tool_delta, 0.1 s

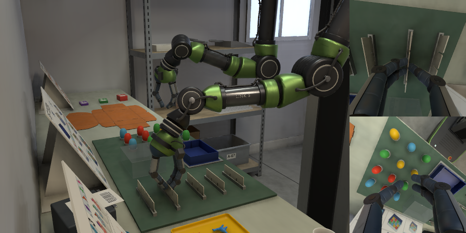R -41 299 1238, 0 100 0, 89 0 -45, 16, tips 0 -17 145, 12 16 146, -12 16 146. L -27 416 792, 0 100 0, -92 0 -40, 0, tips 0 8 146, 12 -7 147, -12 -7 147. Base. Camera 1266, 0 27 96, 100 2 0

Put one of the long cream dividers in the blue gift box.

R500500500500500500501t500500500i500500500m500500500 L495495458501499500501t500486492i500511494m500511494 B500500500
